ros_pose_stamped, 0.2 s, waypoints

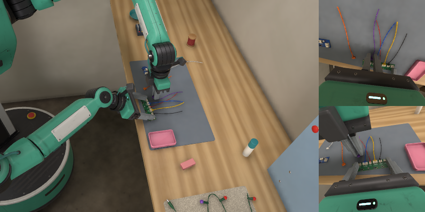R 613 292 16, 52 66 -54, 78 -62 0, 85. L 611 355 27, -1 -1 -100, 79 -62 0, 9. Camera 921 -279 870, -25 56 -79, 84 53 10
right_pose: {position: {x: 0.6130, y: 0.2924, z: 0.0160}, orientation: {x: -0.789, y: -0.382, z: -0.434, w: 0.210}}
right_gripper: {position: 0.0848}
left_pose: {position: {x: 0.6107, y: 0.3548, z: 0.0275}, orientation: {x: 0.899, y: 0.437, z: -0.007, w: 0.003}}
left_gripper: {position: 0.0091}

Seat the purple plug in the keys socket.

right_pose: {position: {x: 0.6138, y: 0.2922, z: 0.0070}, orientation: {x: -0.794, y: -0.380, z: -0.426, w: 0.209}}
left_pose: {position: {x: 0.6035, y: 0.3457, z: 0.0188}, orientation: {x: 0.899, y: 0.438, z: -0.008, w: 0.005}}
left_gripper: {position: 0.0063}
